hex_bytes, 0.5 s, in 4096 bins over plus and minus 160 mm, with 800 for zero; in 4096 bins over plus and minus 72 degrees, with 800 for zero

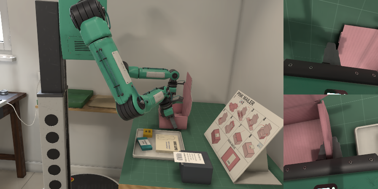R 218 555 1266, 44 90 0, -5 2 -100, 9. L 243 552 1673, 0 100 0, -5 0 -100, 0. Base. Camera 577, 1 29 96, 100 -5 0

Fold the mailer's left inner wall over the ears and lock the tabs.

7F68037F97EB8097FDFFF7FE8AB830800800800FFC800800800
